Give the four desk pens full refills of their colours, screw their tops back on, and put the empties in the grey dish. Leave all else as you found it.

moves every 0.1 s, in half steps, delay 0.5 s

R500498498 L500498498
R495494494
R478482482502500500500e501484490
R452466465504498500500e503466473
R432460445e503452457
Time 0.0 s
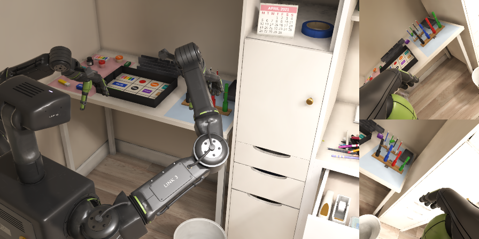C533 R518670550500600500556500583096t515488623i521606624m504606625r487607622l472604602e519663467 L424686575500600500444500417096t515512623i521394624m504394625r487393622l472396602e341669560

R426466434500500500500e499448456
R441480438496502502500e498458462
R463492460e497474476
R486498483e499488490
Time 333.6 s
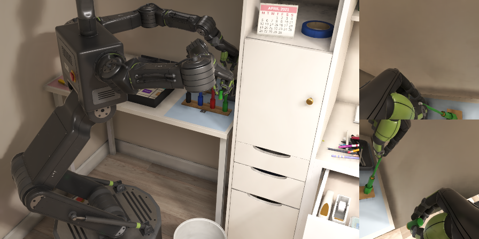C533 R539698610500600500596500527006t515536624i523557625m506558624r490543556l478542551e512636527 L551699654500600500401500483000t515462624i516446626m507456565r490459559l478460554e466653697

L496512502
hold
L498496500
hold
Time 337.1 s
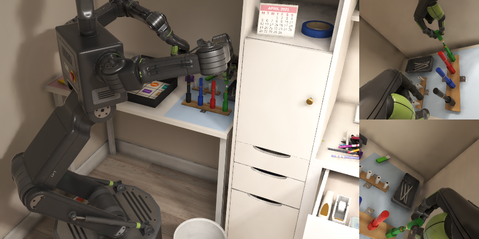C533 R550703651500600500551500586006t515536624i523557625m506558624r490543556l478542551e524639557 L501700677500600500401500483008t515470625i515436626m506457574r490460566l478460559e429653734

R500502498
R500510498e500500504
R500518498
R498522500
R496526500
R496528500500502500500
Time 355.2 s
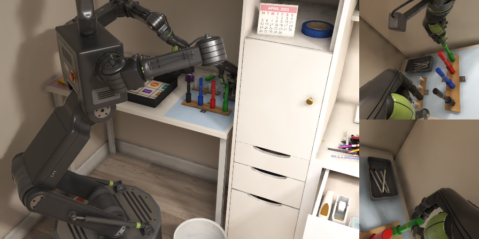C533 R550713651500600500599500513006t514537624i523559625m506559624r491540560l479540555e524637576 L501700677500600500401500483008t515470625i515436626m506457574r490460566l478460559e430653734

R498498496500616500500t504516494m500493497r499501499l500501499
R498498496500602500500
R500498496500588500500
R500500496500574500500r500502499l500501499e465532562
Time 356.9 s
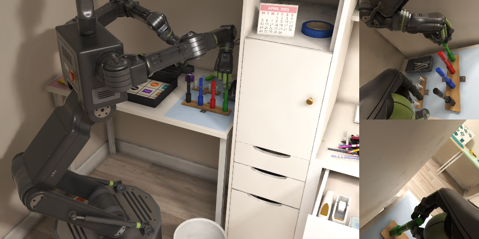C533 R550713651500600500484499401007t514536624i524558625m506558624r490543556l478542551e511654616 L501700677500600500401500484008t515470625i515436626m506457574r490460566l478460559e430653734

R497498494502452500500t500498500i500502500m500502500
R498498496502424500500t500496500i500504500m500504500
R500498496500404500500t500494500i500506500m500507500r500498502l500499502
R500498498500392500500t501494500r500499504e529462430
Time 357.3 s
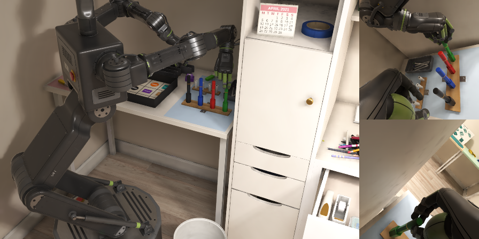C533 R550713651500600499485499401007t514536624i524558625m506558624r490543556l478542551e511653616 L501700677500600500401500483008t515470625i515436626m506457574r490460566l478460559e430653734

R498498498500384500500t501497500i500502500m500502501r500497504l501498505
R496496498500380500500r500499506l501499503
R496496498500380500500r500500504l501499505
R496498498500380502500r500500504l501499504
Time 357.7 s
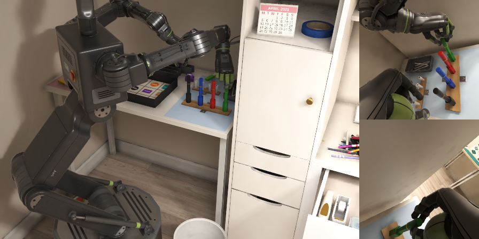C533 R550713651500600500527500404014t514532624i524562625m507562624r490543556l478542551e517645606 L501700677500600499401500484008t515470625i515436626m506457574r490460566l478460559e430653734

R498498498500380502500
R498498498502380502500r500500502
R498498498502388500500r500500501
R498498498502408500500e501508436
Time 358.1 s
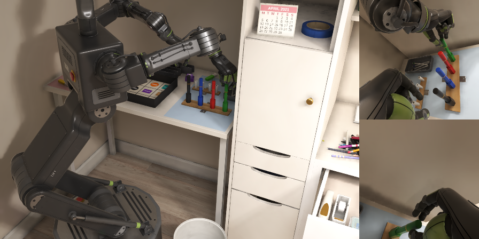C533 R550712651500600500591499458022t515528624i524565625m506565625r490540562l478540556e522637587 L501700677500600499401500484008t515470625i515436626m506457574r490460566l478460559e430653734

R498500498500424502500
R500498500500434502500
R500498500502458500500
hold
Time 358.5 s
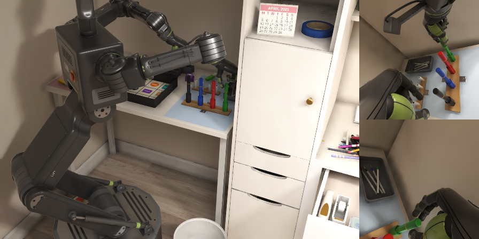C533 R550712651500600500590500544022t515528624i524565625m506565625r490540565l479539559e525638566 L501700677500600500401500484008t515470625i515436626m506457574r490460566l478460559e430653734

hold
hold
hold
hold
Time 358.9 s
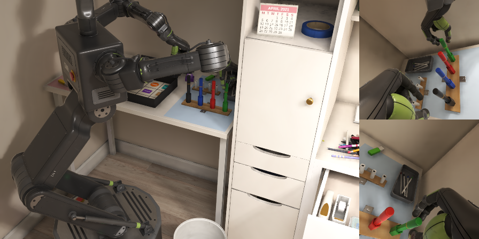C533 R550712651500600500554501584022t515528624i524565625m506565625r490540566l479539559e524639559 L501700677500600500401500483008t515470625i515436626m506457574r490460566l478460559e430653734

R498498502
hold
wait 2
R498498500500502500500t500504500i500496500m500495500
R498498500500504500500
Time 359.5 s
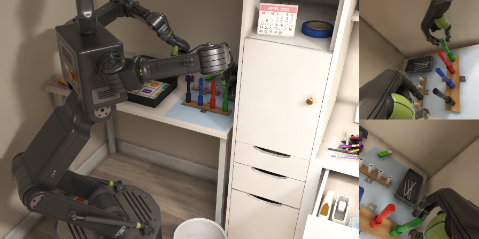C533 R550712651500600500552500586022t515528624i524565625m506565625r490540566l479539559e525639559 L501700677500600500401500484008t515470625i515436626m506457574r490460566l478460559e430653734

R498498498500504500500t500504500i500496500m500494500
R498498498500504500500t500504500i500496500m500496500
R498498500500506500500i500496500
R498498500500514500500t500499500i499500500
R498498500500540500500t501506498i499498499m500496498r500500499
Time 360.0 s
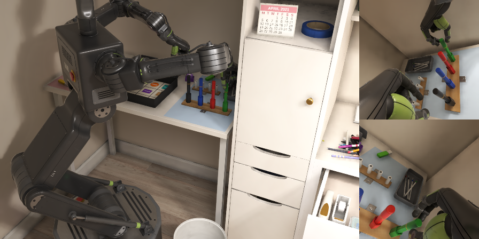C533 R550712651500600500553500585016t515531624i524562625m506561626r490540566l479539559e525639559 L501700677500600500401500484008t515470625i515436626m506457574r490460566l478460559e430653734

R496498500500566500500t501514495i499495498m499493496r500500497l500500497
R496498500500584498500t502518494i499492497m499491496
R498498500498602498500r500500497
R498498502498614500500i498492497r500500497l501501498
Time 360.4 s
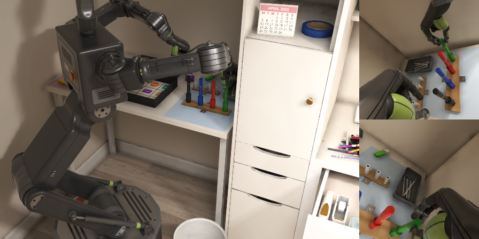C533 R550712651500600500558500581011t515532625i524559625m507558626r490540566l479539559e524639560 L501700677500600500401500484008t515470625i515436626m506457574r490460566l478460559e430653734

R498498502500620500500l501501498
R498498500500622498500r500500497l501501498
R498498498498622500500l500500498
R498498498498622500500r500501497l500500498
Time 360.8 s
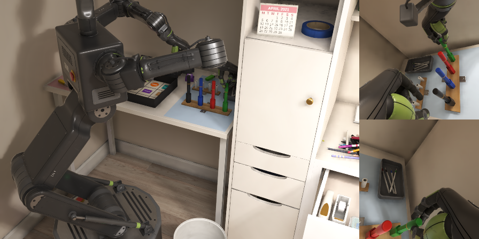C533 R550713651500600500594500535006t515536623i524558625m506556625r490540562l479539557e524637570 L501700677500600500401500483008t515470625i515436626m506457574r490460566l478460559e430653734

R498498498500622500500
R498498498500618500500l500501498
R498498498500602500500
R498498498500588500500r499501499
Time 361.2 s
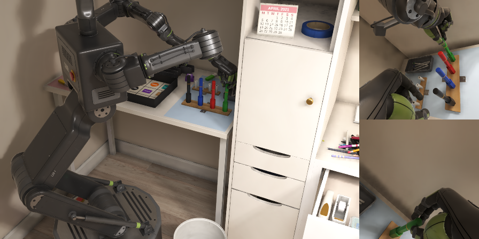C533 R550713651500600500586500449006t515536623i524558625m506556625r490540559l479540554e522640592 L501700677500600500401500483008t515470625i515436626m506457574r490460566l478460559e430653734

R498500496500574500500e464534556
R498500496502542500500
R500496496502514498500r500501499l500501500
Rt502513496i499494498m500494497
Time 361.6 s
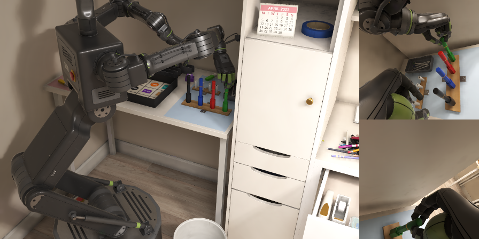C533 R550713652500600500518500402006t515536623i524558625m506556625r490541557l479541552e516650609 L501700677500600500401500483008t515470625i515436626m506457574r490460566l478460559e430653734

Rt502510497i499495499m500495498r500501499
hold
hold
R500498496i499495498
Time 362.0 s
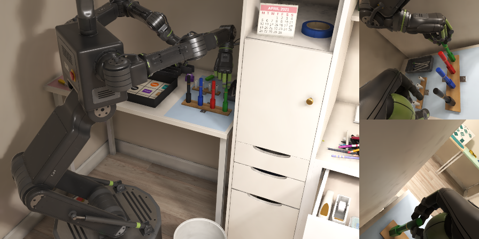C533 R550713651500600500483500401006t515536623i524558625m506556625r490542556l478541551e512654616 L501700677500600500401500484008t515470625i515436626m506457574r490460566l478460559e430652734

hold
R499496494
hold
hold
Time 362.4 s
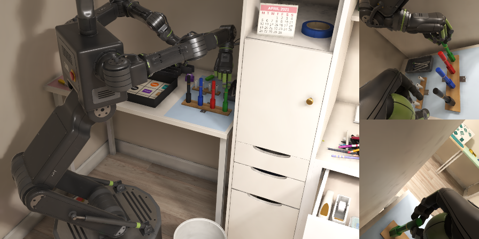C533 R550713651500600500484500401007t515535624i524558625m506557625r490543556l478542551e512654616 L501700677500600500401500484008t515470625i515436626m506457574r490460566l478460559e430652734

R498498496500498500500t502510497m500495498
R498498496500492500500t501505499i499498499m500498499
R498498496500480500500t500499500i500501500m500501500
R500498496500448500500t500498500i500502500m500502500
R500498498500418500500t500496500i500504500m500504500
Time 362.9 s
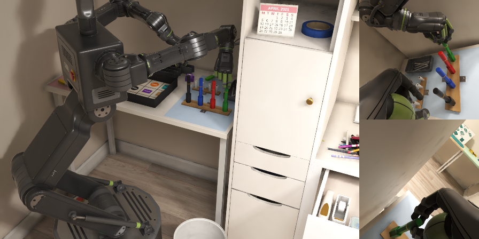C533 R550713651500600500484500401007t515535624i524557625m506557625r490543556l478542551e512653615 L501700677500600500401500483008t515470625i515436626m506457574r490460566l478460559e430653734

R500496498500398500500t500495500i500506500m500508500r500499502l500499502
R498498496500386502500t500495500m500508500r500499504l500499503
R498498496500380502500t500498500m500504500r500497505l501498505
R498498498500380500500r500499506l500499503
